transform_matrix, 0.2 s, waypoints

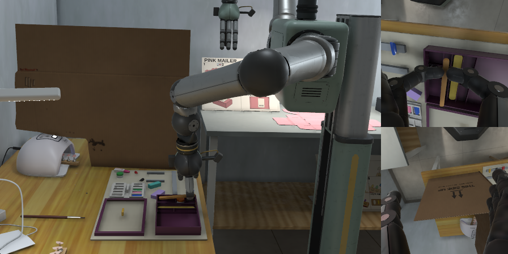R 279 -250 433, 0 0 -100, 0 100 0, 126, tips 0 -75 145, 23 74 147, 0 74 147, -23 74 147. L 396 269 44, -7 -18 -98, -8 98 -17, 2, tips 0 12 129, 23 -96 135, 0 -8 131, -23 -93 137. Base. Camera 385 1426 565, 1 -96 -27, -100 -2 3
right matrix: -1.000 0.000 -0.002 0.279 0.000 1.000 0.000 -0.250 0.002 0.000 -1.000 0.433; gripper: 0.126; thumb: 0.000 -0.075 0.145; index: 0.023 0.074 0.147; middle: 0.000 0.074 0.147; ring: -0.023 0.074 0.147
left matrix: -0.995 -0.077 -0.068 0.396 -0.064 0.982 -0.177 0.269 0.080 -0.172 -0.982 0.044; gripper: 0.002; thumb: 0.000 0.012 0.129; index: 0.023 -0.096 0.135; middle: 0.000 -0.008 0.131; ring: -0.023 -0.093 0.137
base: 0.000 0.000 0.000

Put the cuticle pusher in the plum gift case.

right matrix: -1.000 0.000 -0.001 0.279 0.000 1.000 0.001 -0.250 0.001 0.001 -1.000 0.433
left matrix: -0.995 -0.067 -0.073 0.397 -0.053 0.983 -0.175 0.268 0.083 -0.170 -0.982 0.037; gripper: 0.000; thumb: 0.000 0.010 0.128; index: 0.023 -0.097 0.135; middle: 0.000 -0.005 0.129
